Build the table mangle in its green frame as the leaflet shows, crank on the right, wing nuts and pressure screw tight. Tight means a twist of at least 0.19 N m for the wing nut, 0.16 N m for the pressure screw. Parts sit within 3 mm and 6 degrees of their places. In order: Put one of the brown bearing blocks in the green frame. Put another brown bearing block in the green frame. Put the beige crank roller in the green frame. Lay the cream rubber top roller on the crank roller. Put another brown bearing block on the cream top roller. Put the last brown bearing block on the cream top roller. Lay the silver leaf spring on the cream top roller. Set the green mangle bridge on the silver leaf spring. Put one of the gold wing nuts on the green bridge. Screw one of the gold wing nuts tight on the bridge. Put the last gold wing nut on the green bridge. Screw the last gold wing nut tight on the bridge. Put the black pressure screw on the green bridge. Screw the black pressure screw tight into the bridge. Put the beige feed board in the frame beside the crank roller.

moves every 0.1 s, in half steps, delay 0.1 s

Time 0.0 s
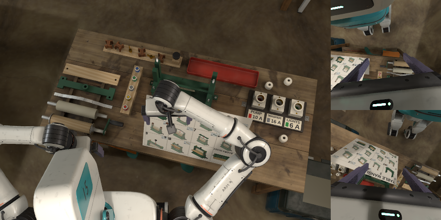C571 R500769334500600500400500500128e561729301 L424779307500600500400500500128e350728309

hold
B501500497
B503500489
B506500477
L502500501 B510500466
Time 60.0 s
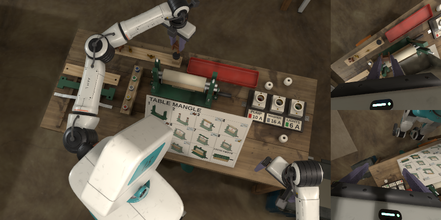C571 R586769280500600500429500570128e584730211 L512790419500600501580501440032e443739390

L587490433498472499500
L587494433500472500500
L585500434501472498500
L582510434501472498500e566494465
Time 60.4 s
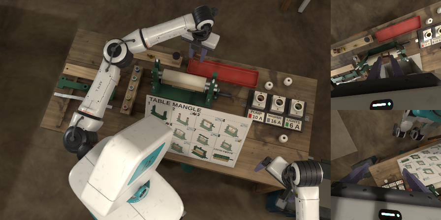C571 R586769280500600500429500570128e584730211 L531788404499600500591501459032e459737384

L575518437500474500500
L557526454500484500500
L536532471499492497500
L518530488
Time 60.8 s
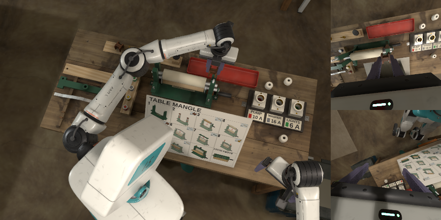C571 R586769280500600500429500570128e584730211 L545793392499600500597501474032e473737376

L506524494
L501514498
hold
hold
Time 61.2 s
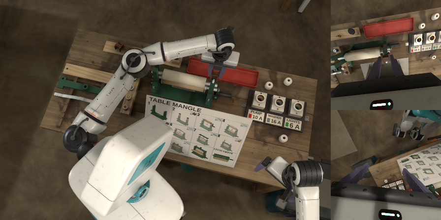C571 R586769280500600500429500570128e584730211 L547797391500600500597500475032e474739376

L500500500
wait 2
L500506500501500503500
L500514500
L500514500
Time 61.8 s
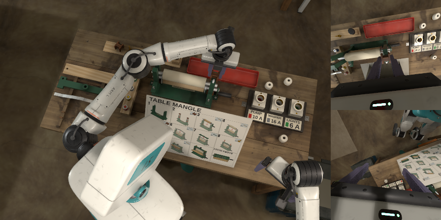C571 R586769280500600500429500570128e584730211 L547798391499600500597501475032e474740376

L500512500
L500512500
L500510500
L500506500
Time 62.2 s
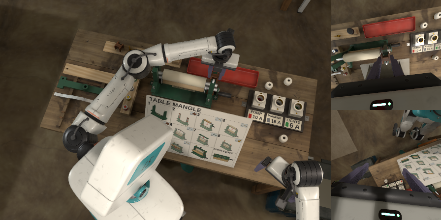C571 R586769280500600500429500570128e584730211 L547801391499600500597501475032e474741376

hold
hold
hold
L500524500
L500550500
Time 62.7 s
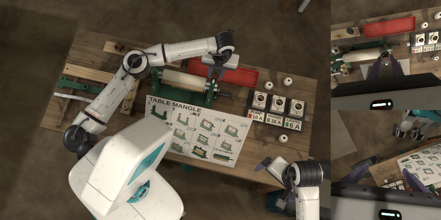C571 R586769280500600500429500570128e584730211 L547802391499600500597501475032e474742376

L500562500500502500500
L500558500
L502544501
L503526499
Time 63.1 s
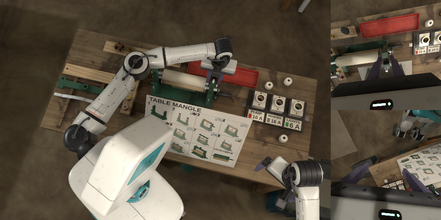C571 R586769280500600500429500570128e584730211 L547814391499600500597501474032e474747378

L501512498
hold
hold
L500500500500500500514
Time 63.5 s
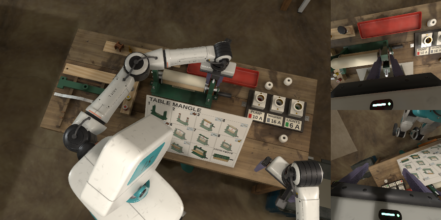C571 R586769280500600500429500570128e584730211 L547817391499600500597501474032e474749378

L500500500500500500503
hold
hold
hold
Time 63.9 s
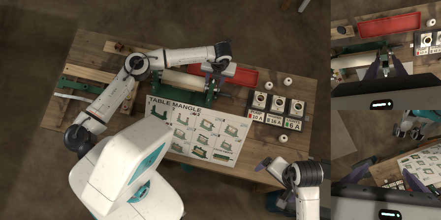C571 R586769280500600500429500570128e584730211 L547817391500600500597501474046e474749378

L499500502
hold
hold
hold
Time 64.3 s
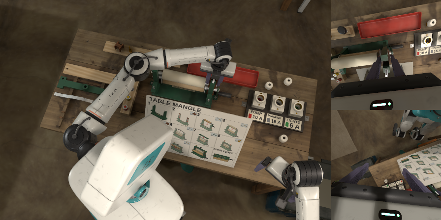C571 R586769280500600500429500570128e584730211 L547817391499600500597501474035e474749378

hold
L500478500
L497454501
L488436507
L473432516500500500503
